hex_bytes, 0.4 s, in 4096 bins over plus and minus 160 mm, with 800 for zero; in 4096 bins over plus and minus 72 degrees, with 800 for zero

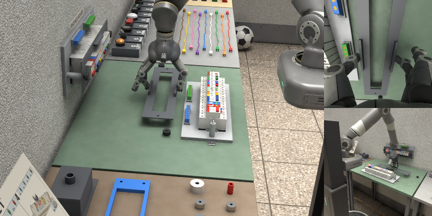R 31 780 1711, 0 100 0, -100 0 8, 93, tips 0 -60 176, 30 98 175, 0 56 178, -30 95 176. Camera 837, 2 45 89, 100 -4 0

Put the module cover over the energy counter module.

8DA5A560D8008008007B78008008008007E080E800800800800800800
